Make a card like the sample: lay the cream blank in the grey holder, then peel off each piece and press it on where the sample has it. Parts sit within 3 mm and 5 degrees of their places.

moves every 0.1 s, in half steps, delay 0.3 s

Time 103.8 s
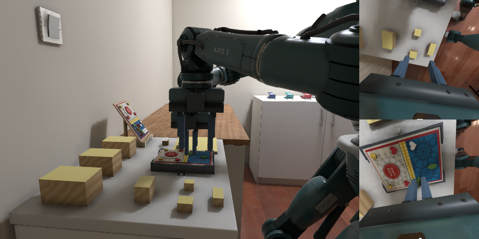C511 R512559422500600500599500487012e550499487 L512540375500600500599500487050e550499313

hold
hold
R500512500
R500524500
R500522500
R500510500
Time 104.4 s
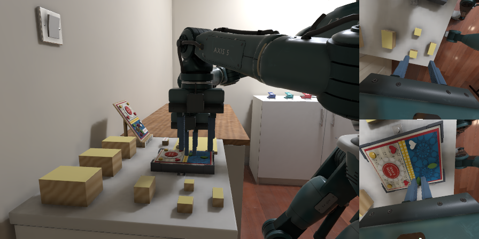C511 R512559422500600500599500487012e550500486 L512540375500600500599500487050e551499312

R500504500
R500502500500500500510
R500500500500500500505
hold
hold
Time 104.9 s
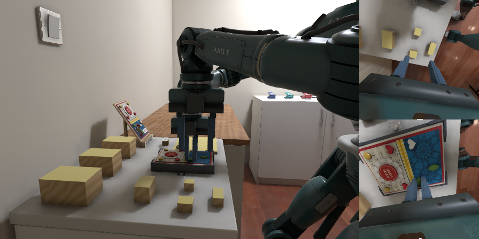C511 R512563422500600500599500487012e550501486 L512540375500600500599500487050e551499312

hold
R500496500
R500492500
R500492500
hold
hold
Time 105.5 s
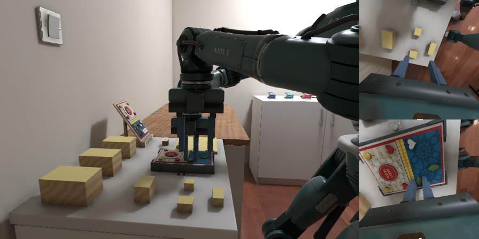C511 R512563422500600500599500487017e550501486 L512540375500600500599500487050e551499312

R500500502500500500490
hold
R500500500
hold
hold
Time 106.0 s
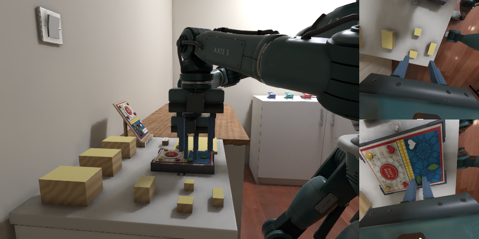C511 R512562422500600500599500487012e550501486 L512540375500600500599500487050e551499312

R500506500
R500510500
R500508500
hold
hold
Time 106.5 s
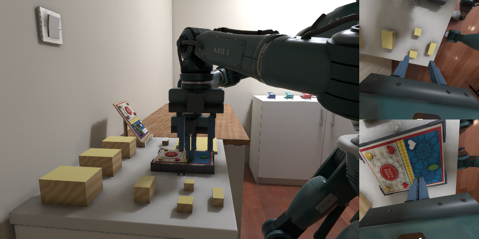C511 R512563422500600500599500487004e550501486 L512540375500600500599500487050e551499312

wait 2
R500498500
R500490502500498500500
R497476508500488500500
R496466517500474500530
R494476531500456498500
R492492542500440498500
R490500546500432500500
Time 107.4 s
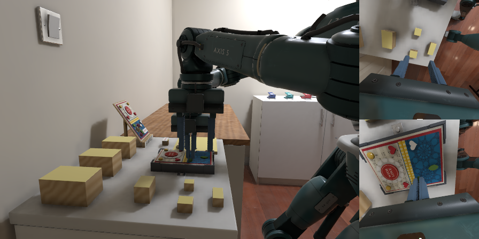C511 R511561423500600500600500491004e550500487 L512540375500600500599500487050e551499312

R490502548500432500500
R492504547500432500500
R492504547500432500500
R492502547500432500500
R490502548500432500500
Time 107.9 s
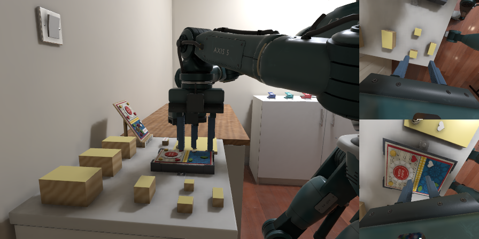C511 R509558433500600500591500542034e551496495 L512540375500600500599500487050e551499312

R490504548500432500500
R492504547500432500500
R492504545500432500500
R490504548500432500500
R491508552502432500500
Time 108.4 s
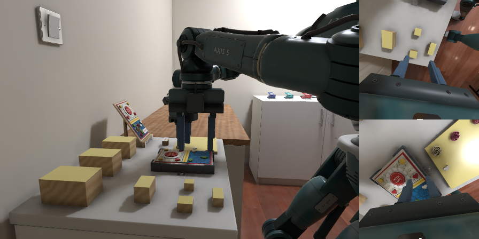C511 R507558446500600500548500588034e554495504 L512540375500600500599500487050e551499312

R491512554502436500500
R492516547500456500500
R493518535500480500500
R497514521500492500500
R499506508
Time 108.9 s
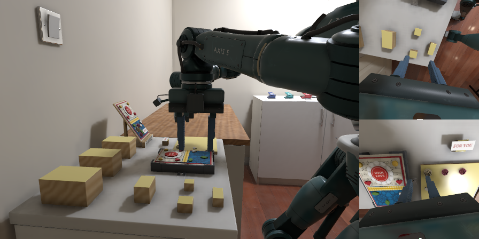C511 R504560459500600500488500599034e558494511 L512540375500600500599500487050e551499312

R498502502
hold
R500500500
hold
hold
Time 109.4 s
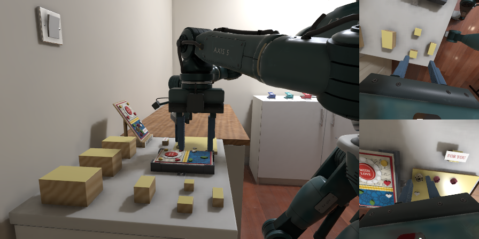C511 R503563464500600500478500598034e559495513 L512540375500600500599500487050e551499312

hold
R500516500
R500532500
R500530500
R500514500
R500504500
R500504500500502500485
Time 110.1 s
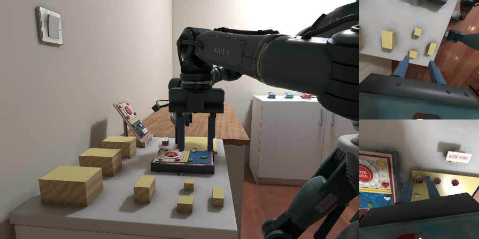C511 R503566464500600500478500598034e559496512 L512540375500600500599500487050e551499312

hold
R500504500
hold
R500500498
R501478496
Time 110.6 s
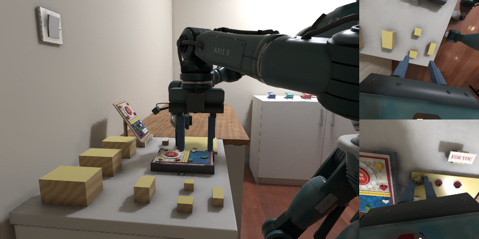C511 R503568464500600500479500598023e559497512 L512540375500600500599500487050e551499312

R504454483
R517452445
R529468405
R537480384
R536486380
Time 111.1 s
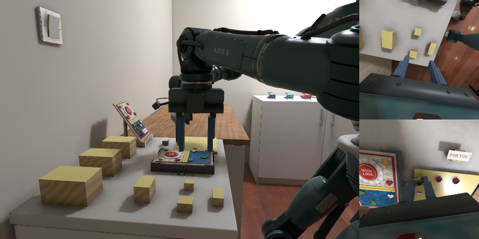C511 R504562462499600500479500598023e559495512 L512540375500600500599500487050e551499312

R536490382
R536496390
R525504420
R516512451
R507512477
